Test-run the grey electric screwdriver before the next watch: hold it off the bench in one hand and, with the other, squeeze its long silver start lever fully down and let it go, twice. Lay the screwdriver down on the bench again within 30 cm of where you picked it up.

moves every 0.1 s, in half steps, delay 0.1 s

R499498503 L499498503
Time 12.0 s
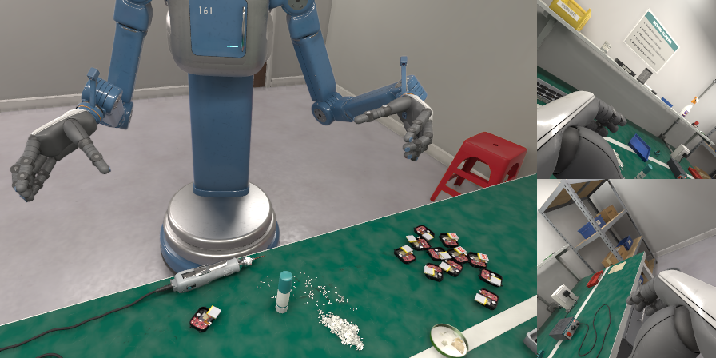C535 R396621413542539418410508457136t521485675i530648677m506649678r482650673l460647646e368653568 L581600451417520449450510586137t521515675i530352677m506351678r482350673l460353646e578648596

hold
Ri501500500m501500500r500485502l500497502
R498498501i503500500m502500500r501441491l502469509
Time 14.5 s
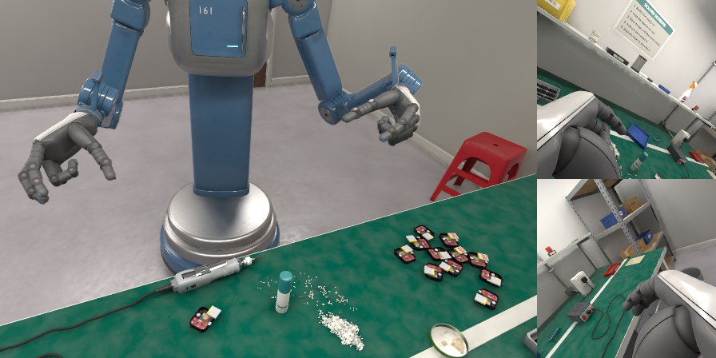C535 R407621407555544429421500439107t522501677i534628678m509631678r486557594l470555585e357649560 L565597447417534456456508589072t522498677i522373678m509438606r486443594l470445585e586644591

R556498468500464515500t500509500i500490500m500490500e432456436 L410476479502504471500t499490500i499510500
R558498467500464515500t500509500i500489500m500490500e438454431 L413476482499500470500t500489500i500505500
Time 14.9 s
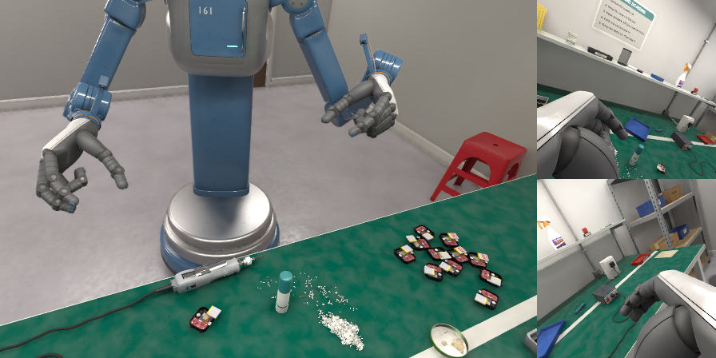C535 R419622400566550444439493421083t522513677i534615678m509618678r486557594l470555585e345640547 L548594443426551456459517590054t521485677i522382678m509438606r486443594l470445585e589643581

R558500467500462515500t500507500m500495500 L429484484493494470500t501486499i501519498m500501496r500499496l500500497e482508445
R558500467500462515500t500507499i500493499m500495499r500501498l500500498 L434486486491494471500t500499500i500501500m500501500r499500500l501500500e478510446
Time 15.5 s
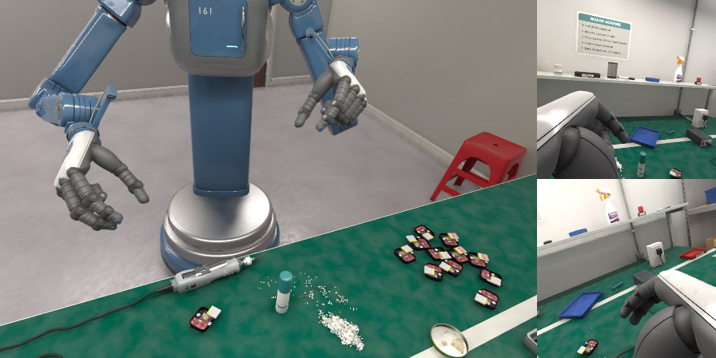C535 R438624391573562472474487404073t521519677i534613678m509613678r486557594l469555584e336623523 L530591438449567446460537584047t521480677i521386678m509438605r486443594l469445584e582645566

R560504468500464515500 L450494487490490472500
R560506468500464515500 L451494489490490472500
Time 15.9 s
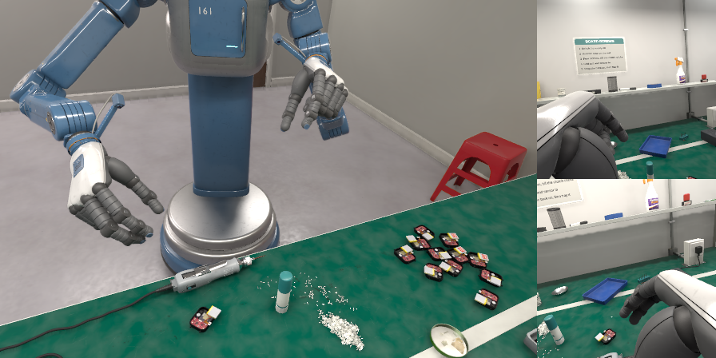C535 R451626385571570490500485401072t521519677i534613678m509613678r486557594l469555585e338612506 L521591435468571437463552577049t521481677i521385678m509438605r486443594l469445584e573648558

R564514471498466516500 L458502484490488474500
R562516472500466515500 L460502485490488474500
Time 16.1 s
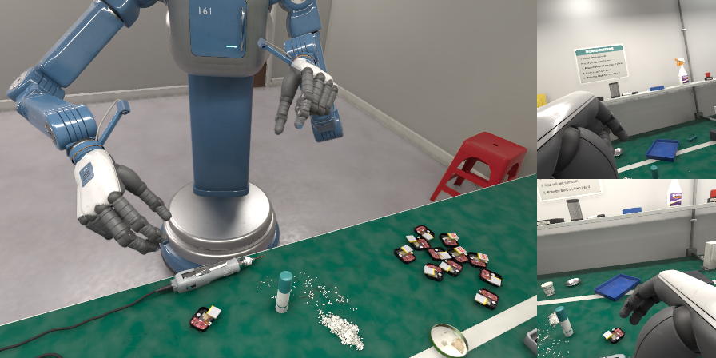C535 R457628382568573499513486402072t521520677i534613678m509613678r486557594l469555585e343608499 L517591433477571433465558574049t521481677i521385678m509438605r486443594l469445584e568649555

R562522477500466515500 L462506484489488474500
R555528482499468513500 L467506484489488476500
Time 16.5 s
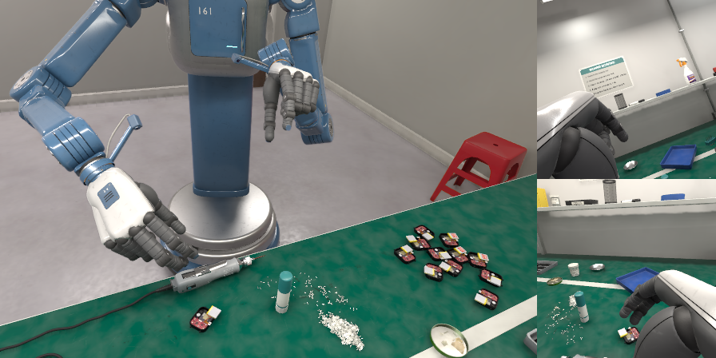C535 R467634378559579514537488408072t522520677i534613678m509613678r486557594l469555585e355603487 L511593429496568427469568566049t521481677i521385678m509438605r486443594l469445584e559651552

R519520498499486507500 L488504492495494489500
R507512501500492504500 L495504498498498495500
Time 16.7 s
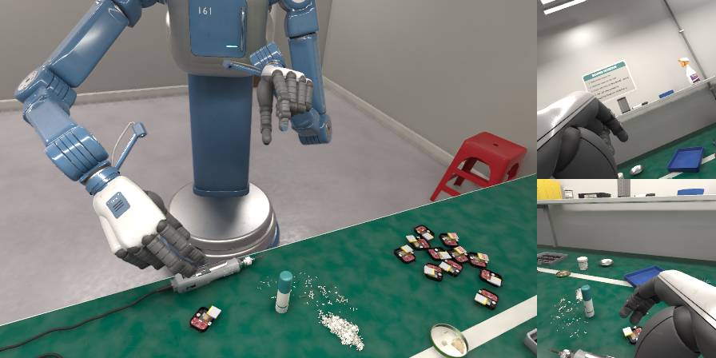C535 R469637378556581517543490410072t522520677i534613678m509613678r486557594l469555585e359603485 L510593428501567426471571564049t521481677i521385678m509438605r486443594l469445584e557651552

R503502503 L498500501
hold
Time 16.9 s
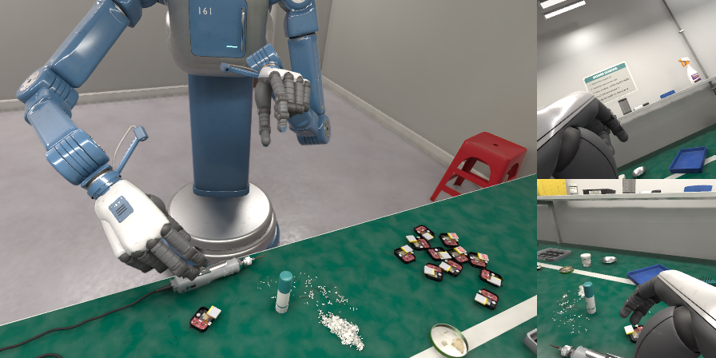C535 R470637378555581518544490411072t522520677i534613678m509613678r486557594l469555585e359603484 L510593427501567426471572564049t521481677i521385678m509438605r486443594l469445584e557651552

L501498502500500500500
hold
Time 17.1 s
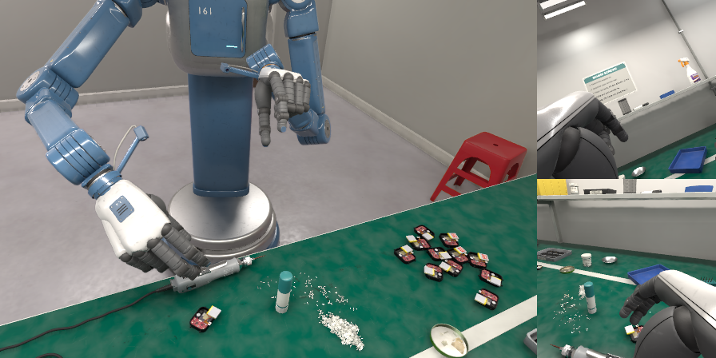C535 R470638378555581518544490411072t522520677i534613678m509613678r486557594l469555585e359603484 L510593427502567426471572564049t521481677i521385678m509438605r486443594l469445584e557651552

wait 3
R502496504 L502496504
hold
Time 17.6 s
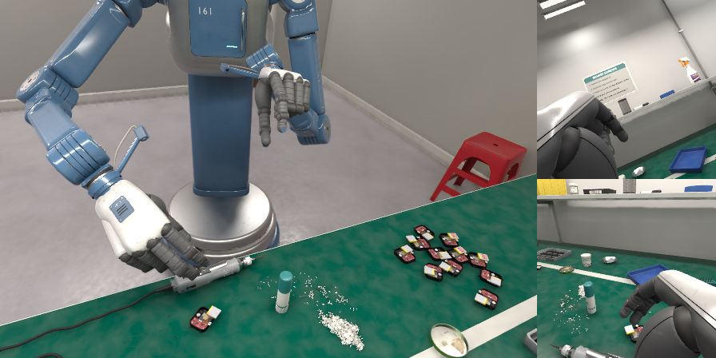C535 R470638378555581518544490411072t522520677i534613678m509613678r486557594l469555585e359603484 L510593427502567426471572564049t521481677i521385678m509438605r486443594l469445584e557651552

hold
R499498503i500499500
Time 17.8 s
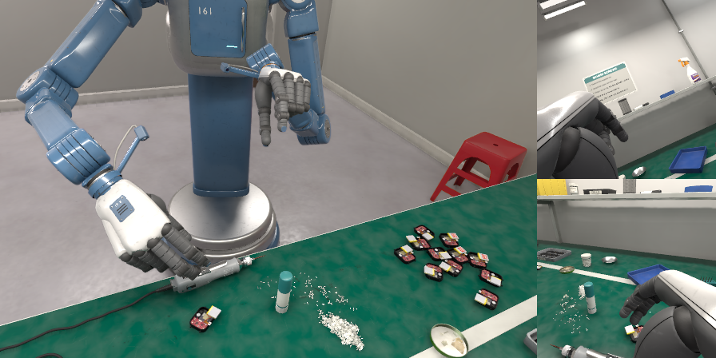C535 R470637378555581518544490411072t522520677i534613678m509613678r486557594l469555585e359603484 L510593427501567426471572564049t521481677i521385678m509438605r486443594l469445584e557651552

R498512505t500504500i500496500m500496500
R499528507t500505500i500495500m500495500
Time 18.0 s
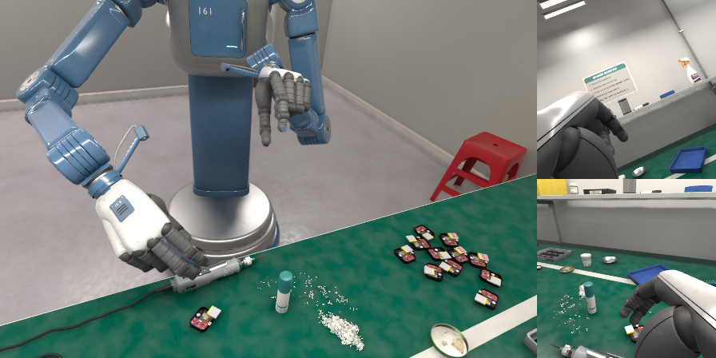C535 R469638378555581518544490411071t522520677i534612678m509612678r486557594l469555585e359603484 L510593427501567426471572564049t521481677i521385678m509438605r486443594l469445584e557651552

R500544511t500505500i500495500
R503552512500502500500t500504500i500494500m500495500e509518509
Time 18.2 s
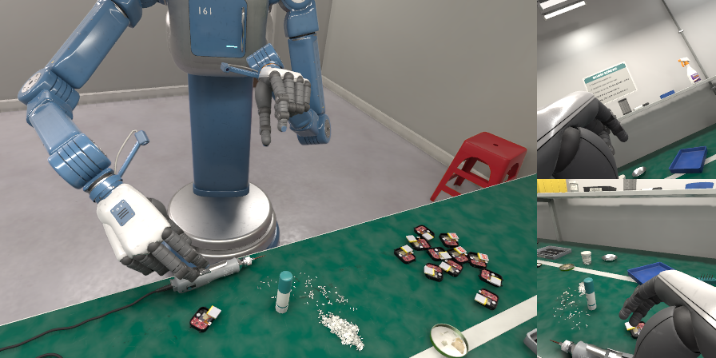C535 R469643379555581518544490411063t522524677i534608678m509609678r486557594l469555585e360605486 L510593427502567426471572564049t521481677i521385678m509438605r486443594l469445584e557651552

R506560513t500504500m500495500
R509558511t500504500
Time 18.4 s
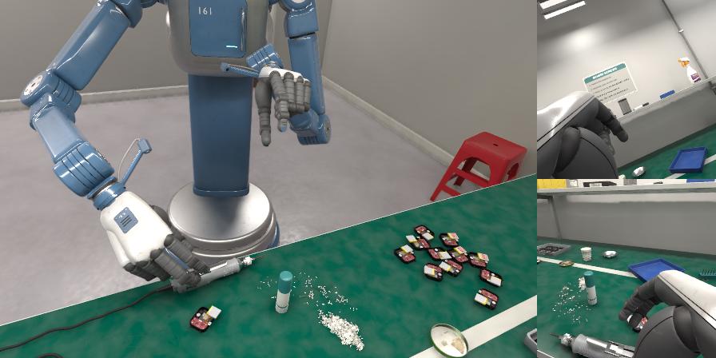C535 R470649380555581518544490411058t522526677i533604678m508605678r486557594l469555585e360607487 L510593427501567426471572564049t521481677i521385678m509438605r486443594l469445584e557651552

R512548508t500507499i500496499m500498499r500500499l501500499
R511538506t499500500i500500499m501500500r499500500l501500500
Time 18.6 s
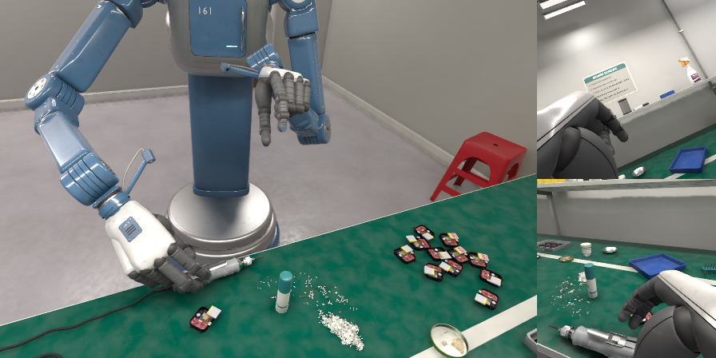C535 R471655380556581518544490411053t522529677i533603678m508604677r486557594l470555585e362609488 L510593427502567426471572564049t521481677i521385678m509438605r486443594l469445584e557651552

R509524505t499500500i500501500
R507514506m500501501
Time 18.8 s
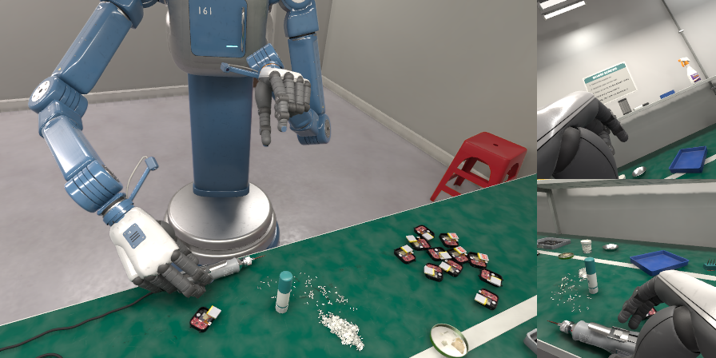C535 R472658381556581518544490411053t521529677i533603678m509604678r485557594l470555584e363611488 L510593427502567426471572564049t521481677i521385678m509438605r486443594l469445584e557651552

R503506503
Rr501500500
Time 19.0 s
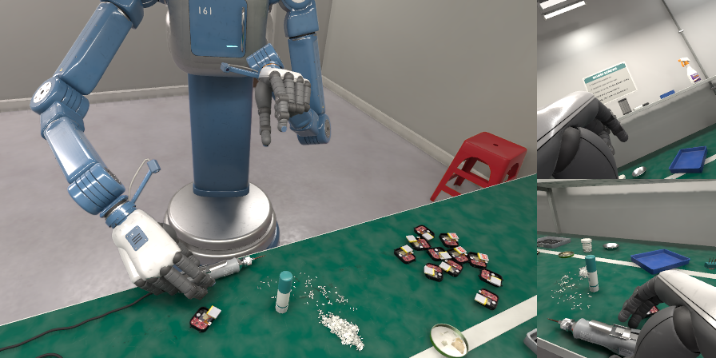C535 R473659381556581518544490411054t521529677i534604678m509605678r485557594l470555585e363611488 L510593427501567426471572564049t521481677i521385678m509438605r486443594l469445584e557651552

hold
hold
R498502501t500504500i500497500m500496500
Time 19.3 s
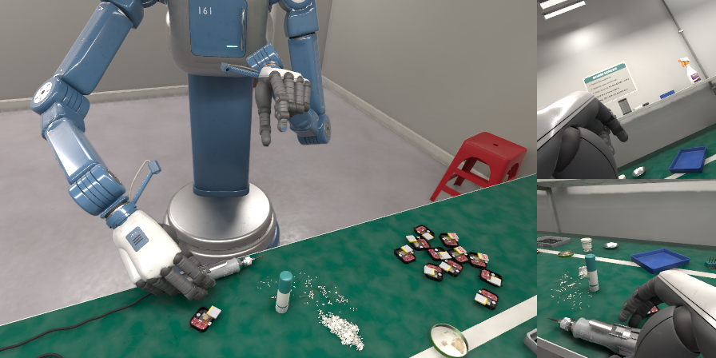C535 R472659381555581518543490410054t521529677i534604678m509605678r486557594l470555585e363611488 L510593427501567426471572564049t521481677i521385678m509438605r486443594l469445584e557651552

R497504499t500505500i500495500m500495500
R497504499t500505500i500495500m500495500
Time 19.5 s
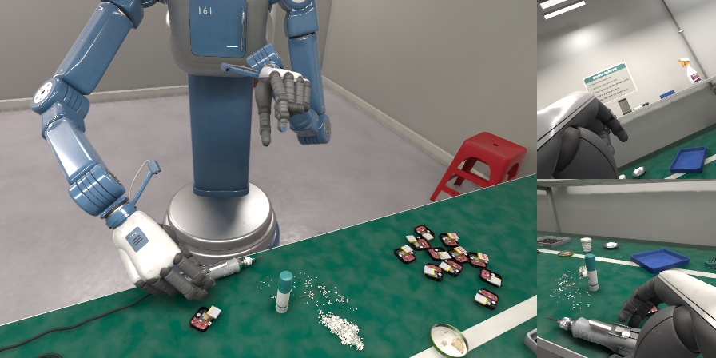C535 R472660381555581518543490411048t521532677i534601678m509601678r486557594l470555585e364611489 L510593428501567426471572564049t521481677i521385678m509438605r486443594l469445584e557651552

Rt500504500i500495500m500495500
Rt500504500i500495500m500495500
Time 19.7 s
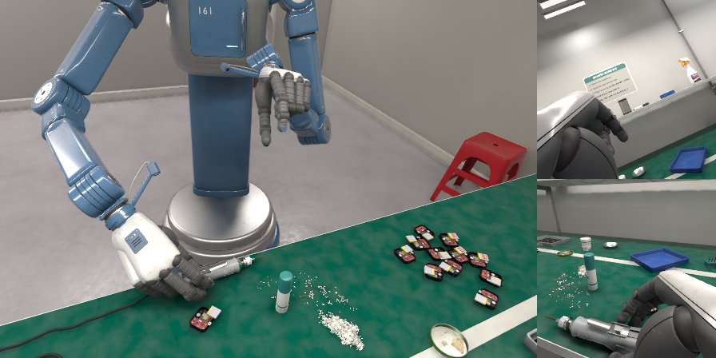C535 R472660380555581518543490411043t521535677i534598678m509599678r486557594l470555585e364611488 L510593427501567426471572564049t521481677i521385678m509438605r486443594l469445584e557651552

Rt500504500i500495500m500494500
Rt500504500i500495500m500494500
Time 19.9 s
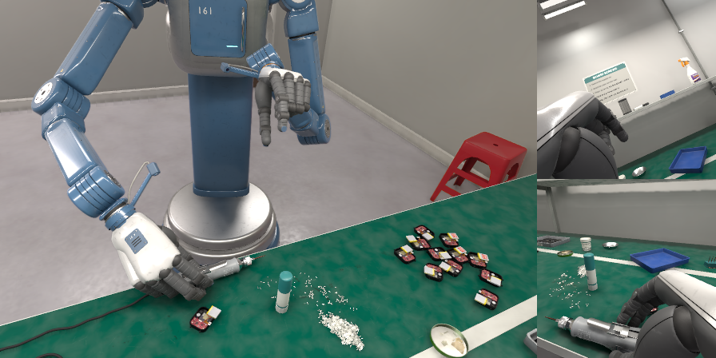C535 R472660380555581518543490411037t521537677i534595678m509596678r486557594l470555585e364611488 L510593427501567426471572564049t521481677i521385678m509438605r486443594l469445584e557651552

Rt500504500i500495500m500494500
R501498502t500504500i500498500m500494499 L498500501t500496500i500502500
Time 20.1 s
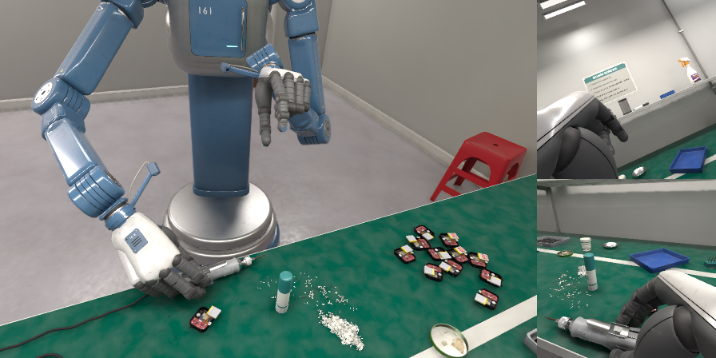C535 R472660380556581517543490411033t521539677i534592678m509593679r486557594l470555585e364611488 L510593427501567426471572564049t521481677i521385678m509438605r486443594l469445584e557651552

R501490502t500499500i500500499m500493499 L489506494t500494500i500505500
R501480502t500502499i500498499m500498499 L478514486
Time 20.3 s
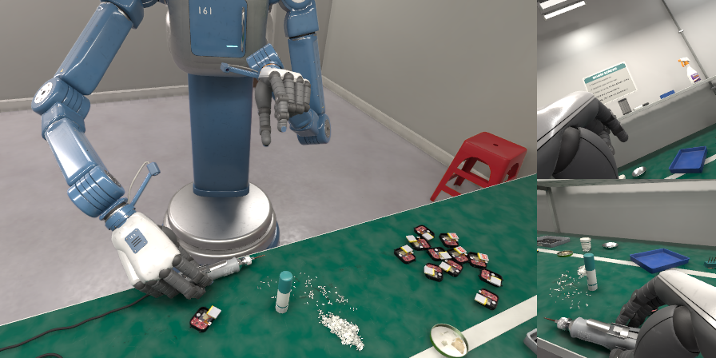C535 R472659380555581518543490410033t521537677i534592678m509590679r486557594l470555585e364611488 L508594426501567426471571564043t521477677i521389678m509438605r486443594l469445584e557651552

R501460502t501517496i499491498m499493497r499500498l500500498 L465526472t500499500i500501500
R503444501503500503500t503534490i498485496m499488494r500500496l500500496 L455536463497500499500t501493499i501507499m500500499r500500499l501500499
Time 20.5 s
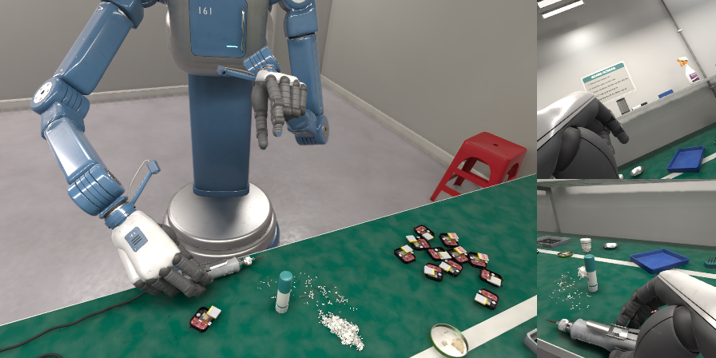C535 R472657380555581518543490410031t521539677i534591678m509591678r486557593l470555584e363610488 L506596424502567426471571564041t521476677i521389678m509438605r486443594l469445584e554652551

R505428498514500507500t505543485i497480494m499481492r500500496l501501496 L448546453t501500500i500502500m500500501r499500500l501500500e491494475
R511420495524500509500r500500496l501501496 L444552448497502499500t500496500i500505500m500500499e510486463
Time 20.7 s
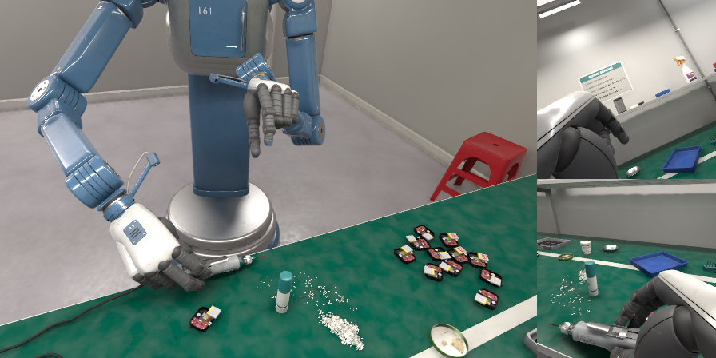C535 R472651380554582521543494410028t521541677i534590678m509590678r486557590l470556581e363607486 L500601420502566425472572563036t522473676i522393678m509438605r486443593l470445584e551652550

R515422493529498511500t505541484i497480493m499480491r500500496l501501496 L450554442t500503500i500499500m500500501r500500501e508486459
R517430494530498513500r500500496 L453556440498502501500t500502500i500499500e513482455
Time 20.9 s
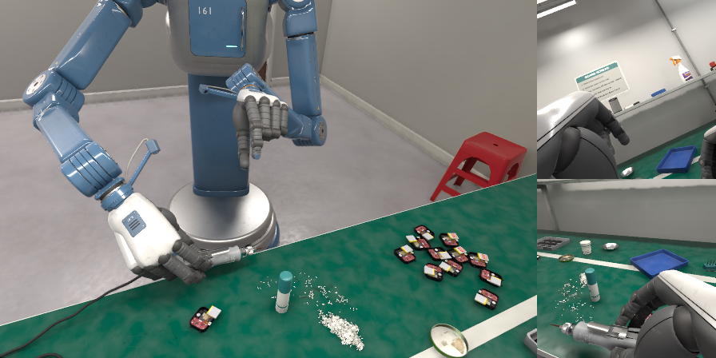C535 R473643380551581529543505410028t521541677i534590678m508590678r486557588l470557579e365601480 L495607413502566425472573563036t521473676i522394678m509438605r486443594l470445584e552651546

R518436496527498512500r500501496l500501497 L464550444e512482458
R521442497522498510500r500501496l500501497 L478544451498502501500e504488470
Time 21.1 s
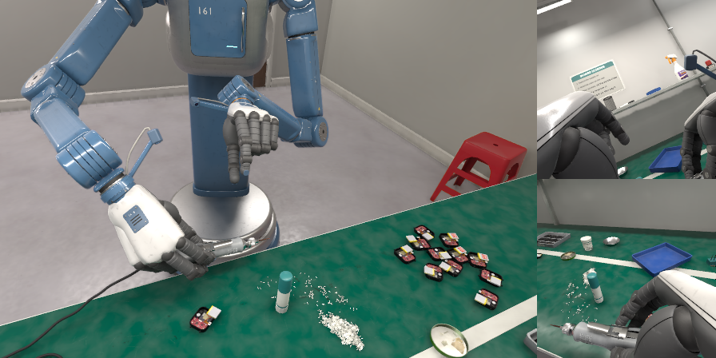C535 R475637380548579537543515411028t521541677i534590678m508591678r486557585l470557577e369595475 L491613407502566425472573562039t522475676i522392678m509438606r486443594l470445584e553649541

R519454498516498506500 L486532465
R515464500509500505500i497479493m500480492r499501497l500501497 L495520478
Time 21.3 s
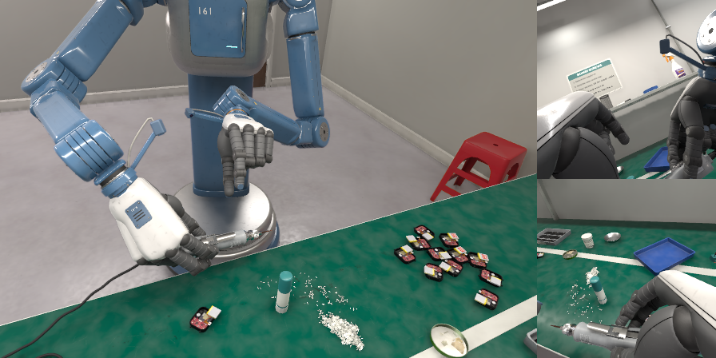C535 R477632379546578543543523413028t521541677i534590678m508591678r486558583l470558575e373591472 L489617402502565424472573563039t522475676i522392678m509438606r486443594l470445584e552649540

R507480501 L500508491
Rr499502498l500501498
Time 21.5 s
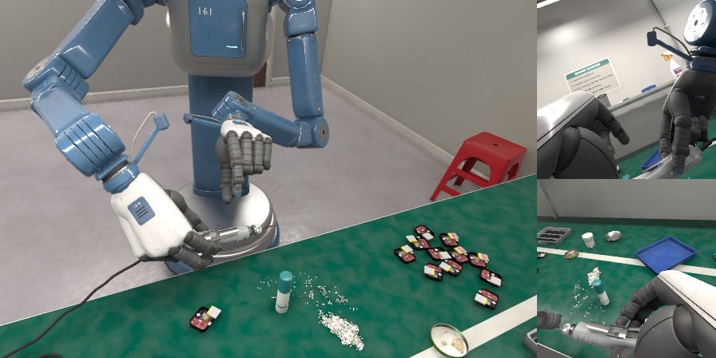C535 R478630379545578544543524413028t521542676i534590678m509591678r486558581l469559573e374589471 L489618401501565424472573563039t522475676i522392678m509438606r486443594l470445584e552648539

L501498502
hold
Rt505540485r500502498 L500500500t500498500i500502500
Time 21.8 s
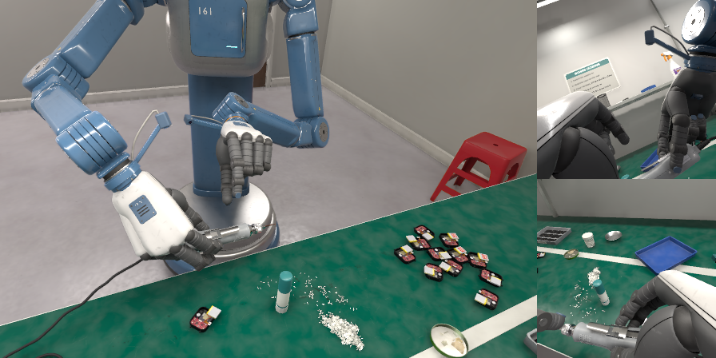C535 R478630379545578544543524413028t521542676i534590678m509591678r486560580l469559572e374589471 L489618401501565424472573563039t522475676i522392678m509438606r486443594l470445584e552648540

R501494502502500499500 L500514496496498502500t500495500i500505500
L501532487493496508500e493504508
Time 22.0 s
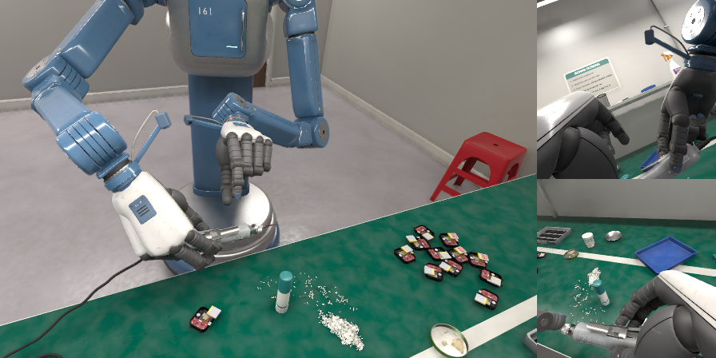C535 R478630379545577544543524413028t521541677i534590678m509591678r486561579l469559572e375589471 L489620400501564424471573561035t522472676i522395678m509438606r486443594l470445584e552649540

L499550474488494512500t500496500i500505500e505498498
L501556464487492515500t500492499i500508498m500500498r500500498l500500499e504494489
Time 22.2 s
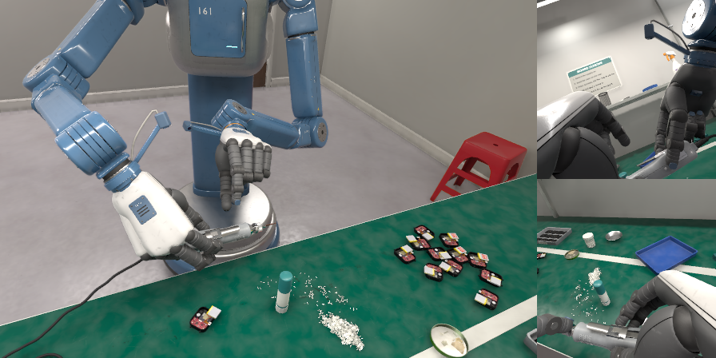C535 R478630379545577544543524413028t521541677i534590678m509591678r486561579l469559572e375589471 L488625397500561421466575557031t522470676i522397678m509438606r486443594l470445584e552649541

L502550462490494511500t500501500i500501500m500500499r500500499l500500501e494496487
L500536467t500499500i500502500l500500501e489496485
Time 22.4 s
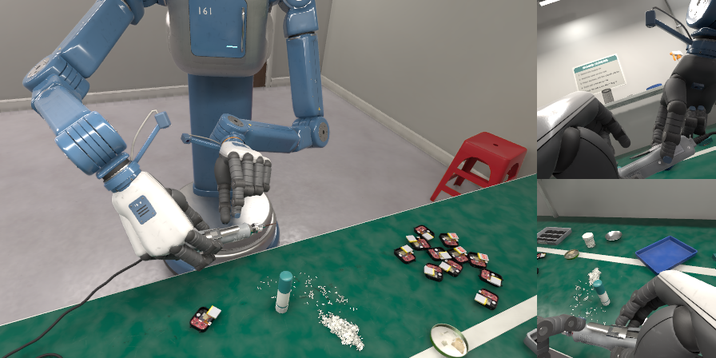C535 R478630379545577544543525413028t521541677i534590678m509591678r486561579l469559572e375589471 L489631392499559419462575554028t522468676i522400678m509438604r486443593l470445585e551649540

L500520476t501492499i501510499m500500498r500500498l500499498e499492478
L502510484t499500500i499499500m500500501r500500501l501500500e509488476
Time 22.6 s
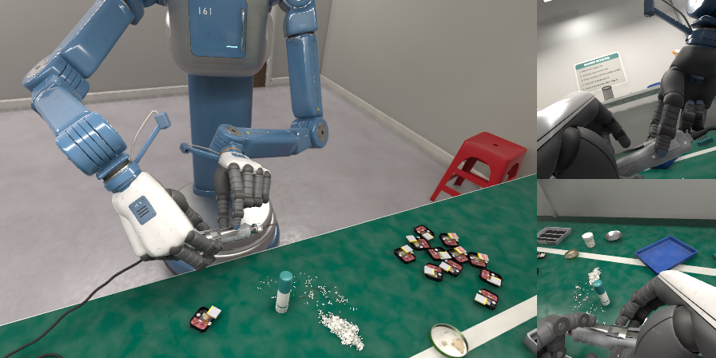C535 R478630379545577544543525413028t521541677i534590678m509591678r486561579l469559572e375589471 L488632390499558419462575554025t522466676i522402678m509438604r486443593l469444584e551648538

L501504493t500502501e507490481
Lt499505501i498493501e502496490
